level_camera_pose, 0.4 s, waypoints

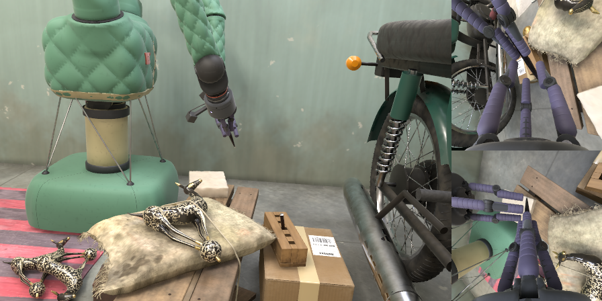R 21 255 1133, 24 78 57, 80 18 -57, 9. L 31 268 1171, 25 54 -81, -92 38 -2, 33. Camera 706, 1 27 96, 100 -5 0
R505564533524578557580518443009 L508567543525554419408538498033

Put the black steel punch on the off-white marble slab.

R504563535523577559581518444000 L508568542525555420407538497000
